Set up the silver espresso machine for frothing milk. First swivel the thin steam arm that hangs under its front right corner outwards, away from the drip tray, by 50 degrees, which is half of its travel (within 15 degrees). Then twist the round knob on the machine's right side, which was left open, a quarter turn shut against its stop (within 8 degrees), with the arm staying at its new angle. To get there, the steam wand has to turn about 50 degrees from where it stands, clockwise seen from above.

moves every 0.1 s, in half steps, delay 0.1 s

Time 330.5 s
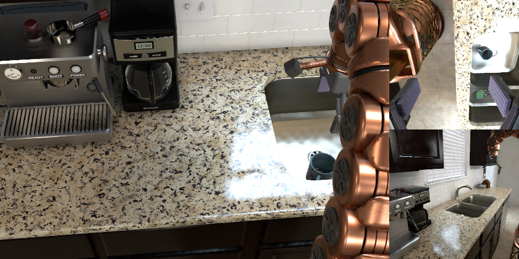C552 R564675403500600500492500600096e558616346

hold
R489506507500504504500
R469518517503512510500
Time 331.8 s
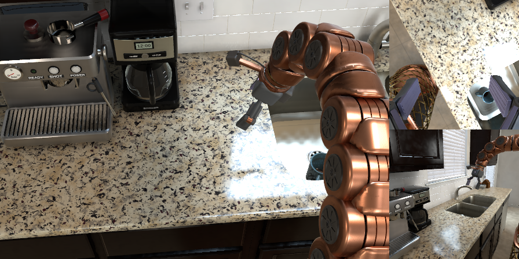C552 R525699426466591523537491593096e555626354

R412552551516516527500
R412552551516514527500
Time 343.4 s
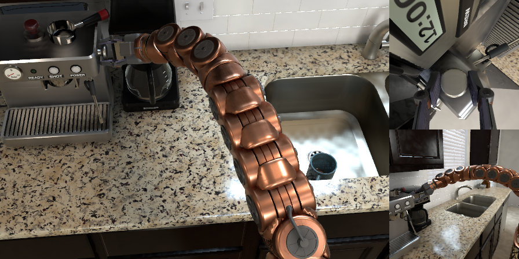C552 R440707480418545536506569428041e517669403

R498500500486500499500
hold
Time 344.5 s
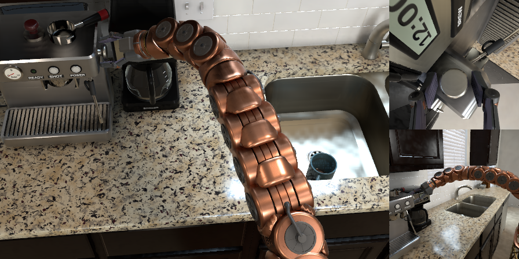C552 R440707480418548533506563423051e518670406

R529486484
R546476470500500500529
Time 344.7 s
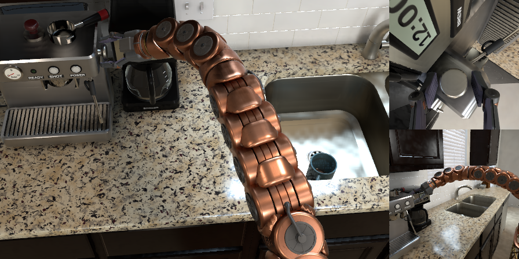C552 R441707480418548533506563423051e518670406

R554476455
R556476445
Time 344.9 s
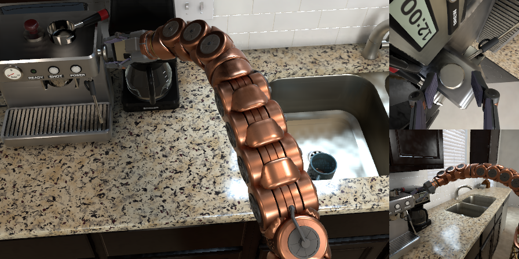C552 R446705477418547533506563423052e521665402

R553482437
R547488440
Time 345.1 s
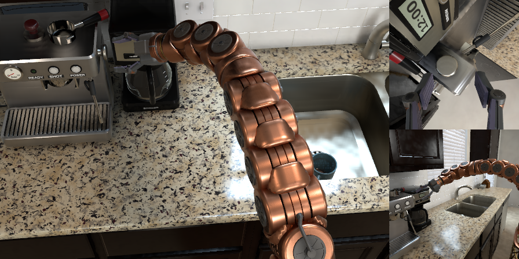C552 R451702472418547533505564423065e525658397

R536490447
R521496462e509476469
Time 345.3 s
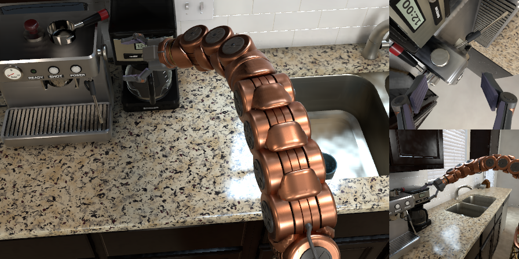C552 R457701465418547534505564423080e529653391

Re499490484
hold
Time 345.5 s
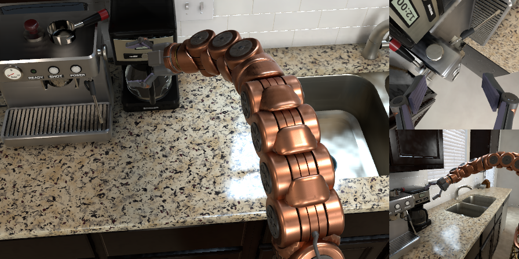C552 R459700461418547534505564423080e531650387

R500502500
hold
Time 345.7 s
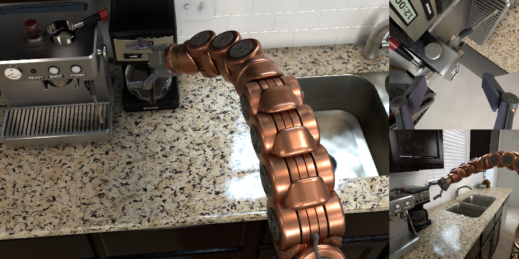C552 R459700461418548533506564423080e530650387

hold
hold
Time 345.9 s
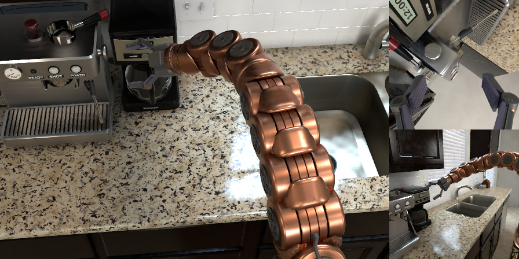C552 R459700460418548533506563423080e530650387

hold
hold
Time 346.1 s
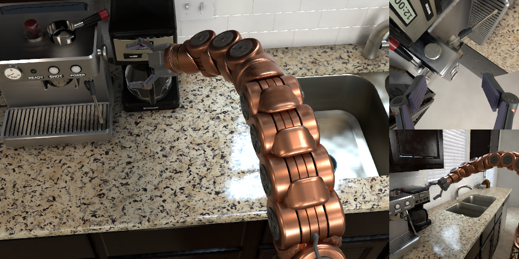C552 R459700460418548533506563423080e530650387

hold
hold
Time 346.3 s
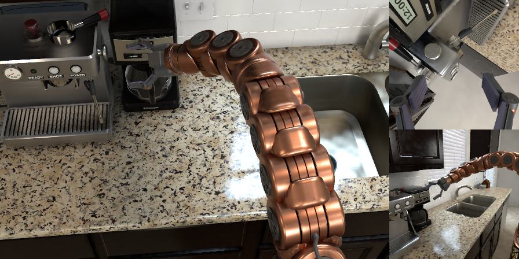C552 R459700460418548533506563423080e530650387

hold
hold
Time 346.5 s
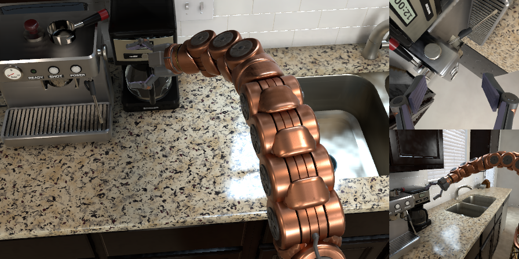C552 R459700460418548533506563423080e530650387

done
